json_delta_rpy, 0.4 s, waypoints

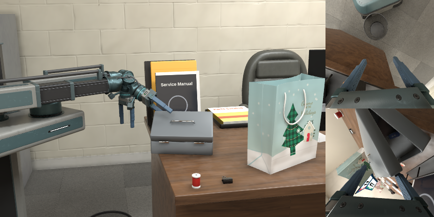R 465 488 134, 84 17 -51, -49 64 -59, 80. L 144 573 18, 0 0 -100, -97 23 0, 80. Camera 1361 -765 556, -58 78 -25, 81 59 -1

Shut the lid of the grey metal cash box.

{"right": {"position": {"x": -4.7, "y": 22.4, "z": -35.5}, "rotation": {"roll": -15.4, "pitch": 9.0, "yaw": -2.6}}, "left": {"position": {"x": 0.1, "y": 0.0, "z": 0.2}}}
